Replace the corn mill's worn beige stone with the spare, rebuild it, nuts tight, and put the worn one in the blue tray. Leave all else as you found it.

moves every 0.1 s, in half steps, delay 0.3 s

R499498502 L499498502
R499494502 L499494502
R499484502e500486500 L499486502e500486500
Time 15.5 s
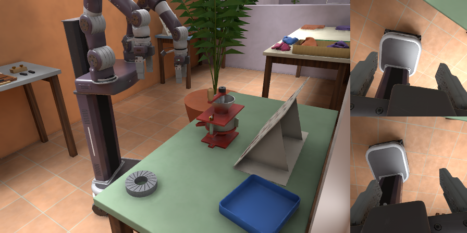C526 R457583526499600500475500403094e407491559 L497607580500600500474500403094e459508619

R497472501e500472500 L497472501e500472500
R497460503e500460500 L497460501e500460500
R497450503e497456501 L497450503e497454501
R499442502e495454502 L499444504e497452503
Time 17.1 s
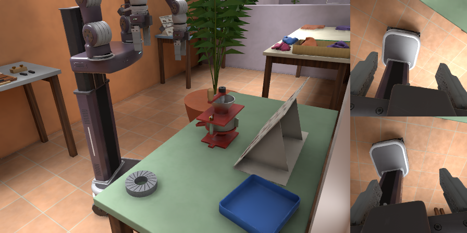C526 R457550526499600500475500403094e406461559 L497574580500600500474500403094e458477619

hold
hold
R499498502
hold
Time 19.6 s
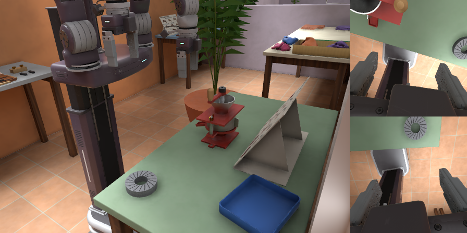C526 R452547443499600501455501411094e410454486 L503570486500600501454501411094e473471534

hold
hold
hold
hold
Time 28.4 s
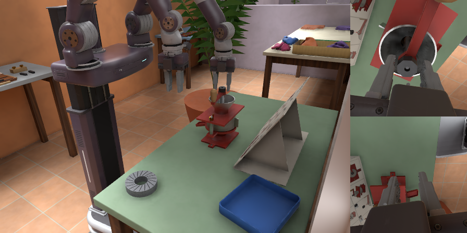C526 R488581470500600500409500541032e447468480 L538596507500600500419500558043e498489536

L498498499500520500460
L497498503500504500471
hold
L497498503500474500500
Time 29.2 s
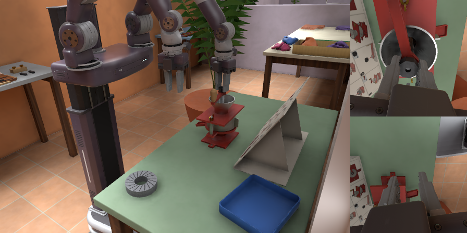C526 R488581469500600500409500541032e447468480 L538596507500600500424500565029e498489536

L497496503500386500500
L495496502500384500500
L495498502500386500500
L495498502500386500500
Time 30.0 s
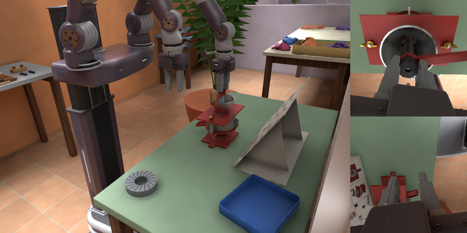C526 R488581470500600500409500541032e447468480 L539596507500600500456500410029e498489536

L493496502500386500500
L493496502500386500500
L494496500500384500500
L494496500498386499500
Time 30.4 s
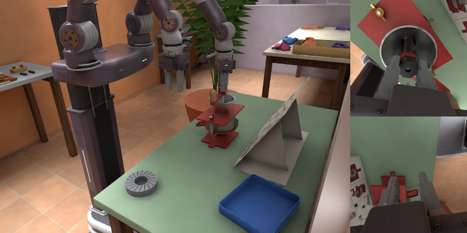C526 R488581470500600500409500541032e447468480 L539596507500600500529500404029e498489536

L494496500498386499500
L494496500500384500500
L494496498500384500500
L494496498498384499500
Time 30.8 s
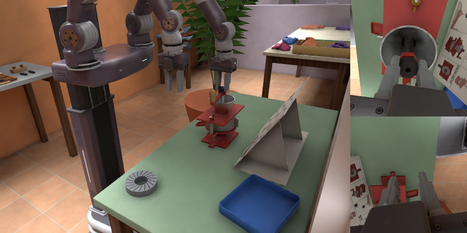C526 R488581470500600500409500541032e447468480 L539596508500600501595500469029e498489536

L494498498498386499500
L496498499500410500500
L496498499500458500500
hold
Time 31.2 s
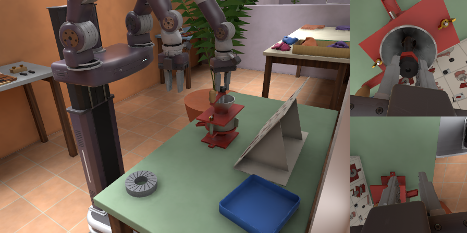C526 R488581470500600500409500541032e447468480 L538596508500600500590500543029e498489536

hold
L496498499500500500514
hold
hold
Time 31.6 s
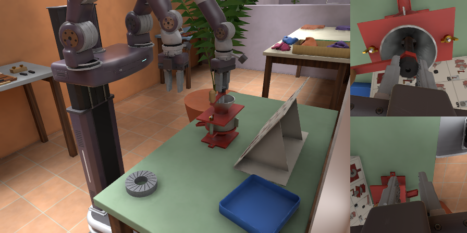C526 R488581470500600500409500541032e447468480 L538596508500600500581500559029e498489536

hold
L499498502498508499500
L499498502498550499500
L497498501500594500500
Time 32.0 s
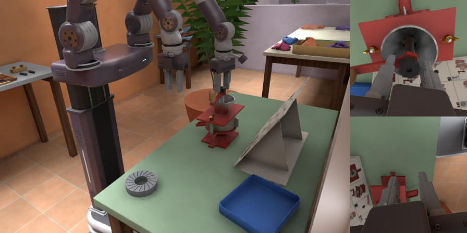C526 R488581469500600500409500541032e447468480 L538596507500600500581500558043e498489536

L497498501500616500500
L498498499500620500500
L500498500501618498500
L499498502500620500500
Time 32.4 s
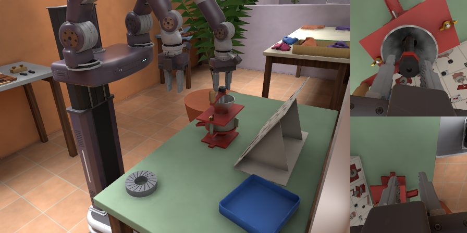C526 R488581470500600500409500541032e447468480 L538596507500600500600500504043e498489536

L497498501500622500500
L497498501500620500500
L497498501500620500500
L497498501500622500500
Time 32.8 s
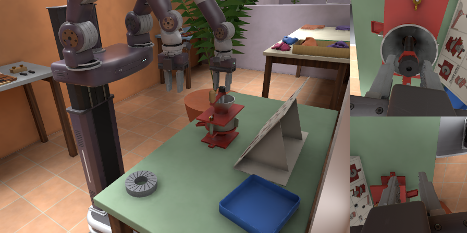C526 R488581470500600500409500541032e447468480 L538596507500600500566500424043e498489536

L497498501500620500500
L499498502500618500500
L499498502500620500500
L497498501500620500500
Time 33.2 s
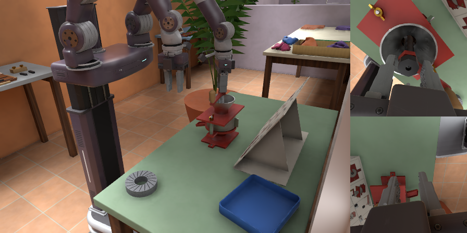C526 R488581470500600500409500541032e447468480 L538596507500600500482500402043e498489536

L498498499501620498500
L498498499501618498500
L497498501500618500500
L497498501500620500500
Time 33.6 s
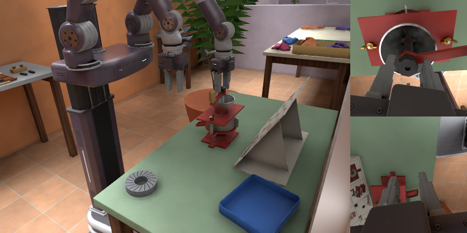C526 R488581470500600500409500541032e447468480 L538596507500600500412500453043e498489536

L499498502500622500500
L499498502501616498500
L497498501501598498500
L497498501500572500460
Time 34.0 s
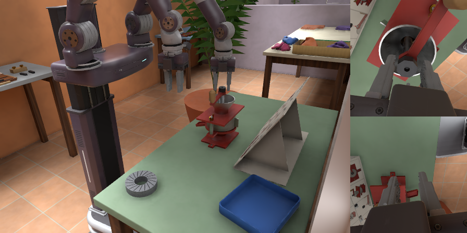C526 R488581470500600500409500541032e447468480 L538595507500600500408500540043e498489536

L497498501500538500460
L497498501500514500460
L497498503500502500500
L497498501500490500500
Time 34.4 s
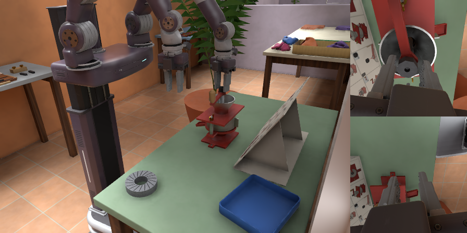C526 R488581469500600500409500541032e447468480 L538595507500600500442500582029e498489536

L497498501500450500500
L497498501500408500500
L497498503500390500500
L497498503500386500500
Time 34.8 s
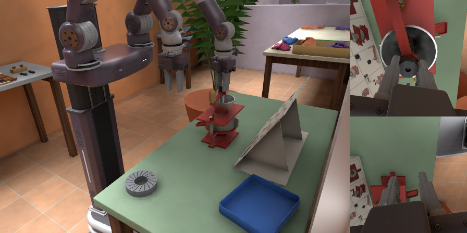C526 R488581470500600500409500541032e447468480 L538595507500600500431500573029e498489536

L497498503500384500500
L495498502500384500500
L495498502500386500500
L495498502500386500500
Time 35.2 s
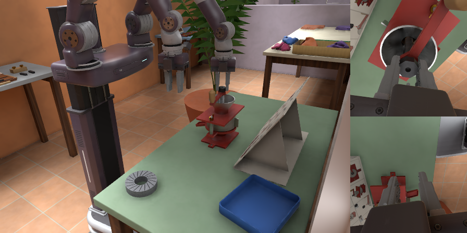C526 R488581469500600500409500541032e447468480 L539595507500600500400500497029e498489536

L495498502500384500500
L495498502500386500500
L493498502498384499500
L493498502498384499500
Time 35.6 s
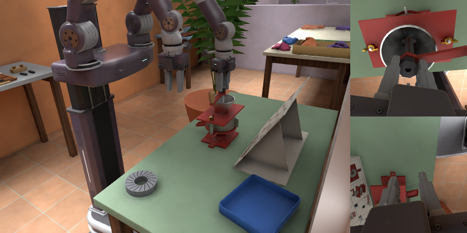C526 R488581470500600500409500541032e447468480 L539595507500600500436500423029e498489536

L493498502498386499500
L493498502498384499500
L493498502498384499500
L494498500498384499500
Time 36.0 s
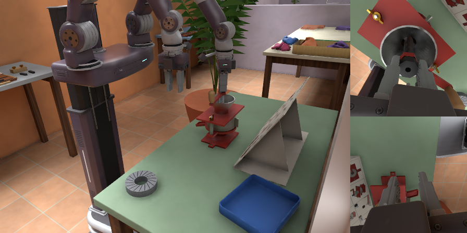C526 R488581470500600500409500541032e447468480 L539595507500600501518500402029e498489536

L494498500498386499500
L494498500498386499500
L494498500498384499500
L494498498498384499500
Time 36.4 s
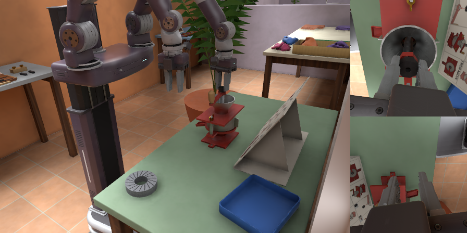C526 R488581470500600500409500541032e447468480 L539595508500600501591500459029e498489536

L494498498498384499500
L494498498498392499500
L496498499500432500500
hold
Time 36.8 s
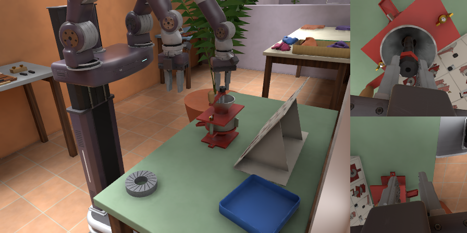C526 R488581470500600500409500541032e447468480 L538595508500600500595500532029e498489536

hold
L496498499500500500500
hold
hold
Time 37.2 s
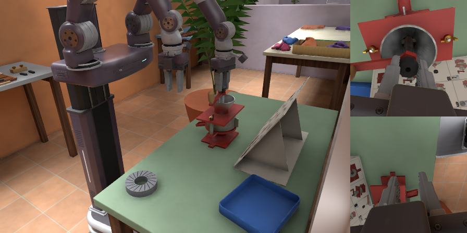C526 R488581470500600500409500541032e447468480 L538595508499600500581500559029e498489536

L496498499500500500514
hold
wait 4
L497498501500510500500
L499498502498550499500
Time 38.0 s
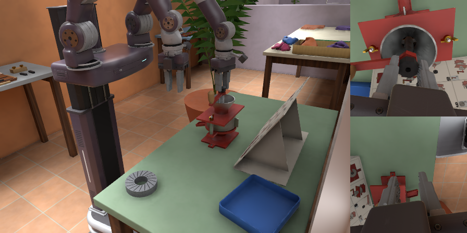C526 R488581470500600500409500541032e447468480 L538595507499600500580500560043e498489536

L499498502498594499500
L497498501501616498500
L497500501501622498500
L497500501500622500500
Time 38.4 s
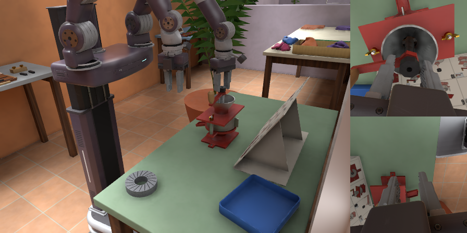C526 R488581470500600500409500541032e447468480 L538595507500600500596500527043e498489536

L499498502500620500500
L500498500500622500500
L497498501500620500500
L497498501500620500500
